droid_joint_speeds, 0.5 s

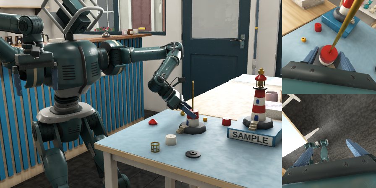R joints -20 136 30 103 -48 83 -149, 411 -298 275, 0 0 -100, 0 -100 0, 110. L joints 99 53 -119 117 40 -91 -61, 501 343 79, 52 56 -64, 73 -68 0, 68. Torso joints 314. Base. Camera 1436 -620 497, -78 57 -24, 59 80 -3

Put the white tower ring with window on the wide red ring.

[0.00, 0.00, 0.00, -0.01, 0.00, 0.01, 0.00, 0.00, 0.06, -0.13, 0.09, 0.28, 0.17, -0.32, 0.19, 0.39, -0.003, 0.000, 0.000, 0.000]
